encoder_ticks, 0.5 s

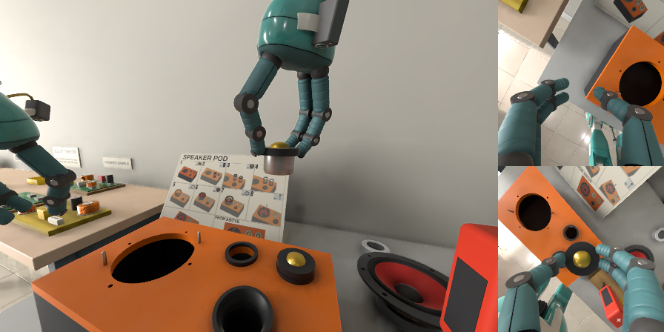R joints 96 41 -54 108 -91 98 -38, 422 -9 290, 20 15 -97, 57 -82 -1, 43, tips 0 -30 145, 12 29 147, -12 31 147. L joints 67 95 -51 133 -96 81 -19, 388 325 204, 29 7 -95, 22 -97 0, 35, tips 0 27 146, 12 -25 147, -12 -25 147. Torso joints 480. Base. Camera 201 9 293, 98 9 -15, 10 -100 0
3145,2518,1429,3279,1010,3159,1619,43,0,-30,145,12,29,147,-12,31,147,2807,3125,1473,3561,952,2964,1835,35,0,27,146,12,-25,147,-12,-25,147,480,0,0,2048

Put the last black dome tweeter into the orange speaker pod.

3146,2518,1430,3280,1010,3159,1621,28,0,-14,141,12,17,144,-12,16,143,2807,3126,1473,3562,953,2964,1835,34,0,27,145,12,-26,146,-12,-25,147,480,18,-13,2132
